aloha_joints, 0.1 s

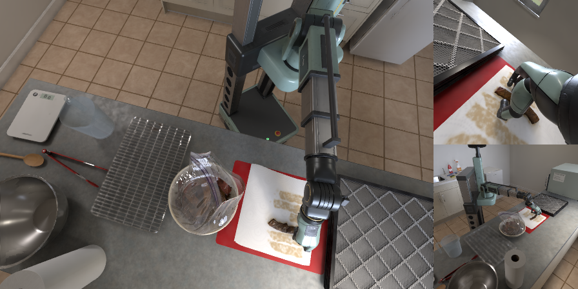R joints 40 94 125 97 9 -58 -8, 634 -432 14, 4 6 -100, 84 -54 0, 22, tips 17 21 106, 17 73 108, 6 43 74, -10 40 66. Torso joints 568. Camera 394 -646 697, -25 15 -96, 49 87 1
[0.695, 1.649, 0.125, 0.097, 0.150, -1.020, -0.132, 0.23, 0.017, 0.021, 0.106, 0.017, 0.073, 0.108, 0.006, 0.043, 0.074, -0.010, 0.040, 0.066, 0.568]

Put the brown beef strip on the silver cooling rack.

[0.693, 1.633, 0.125, 0.097, 0.149, -1.003, -0.133, 0.23, 0.017, 0.021, 0.107, 0.017, 0.073, 0.108, 0.006, 0.043, 0.075, -0.010, 0.040, 0.066, 0.568]
